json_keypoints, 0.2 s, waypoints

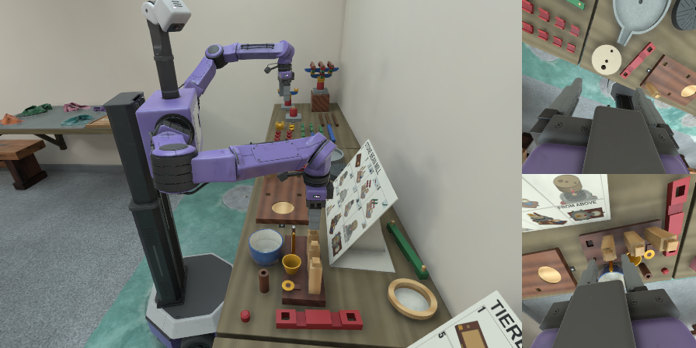R 465 -457 947, 0 0 -100, -25 -97 0, 45. L 557 318 1117, -1 1 -100, 0 -100 -1, 94. Base. Camera 247 -1053 1434, 11 87 -47, 99 -15 -4
{"right": {"points": [465.3, -457.3, 1067.0, 473.6, -425.9, 947.0, 457.1, -488.7, 947.0]}, "left": {"points": [558.0, 317.5, 1237.1, 557.0, 261.3, 1116.7, 557.4, 375.3, 1117.5]}, "base": [0.0, 0.0, 0.000]}

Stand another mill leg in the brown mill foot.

{"right": {"points": [466.4, -457.5, 1036.4, 474.3, -426.8, 916.2, 458.1, -489.7, 916.6]}, "left": {"points": [557.5, 317.2, 1237.1, 556.6, 261.4, 1116.5, 557.7, 375.4, 1117.7]}, "base": [0.4, 0.0, 0.000]}
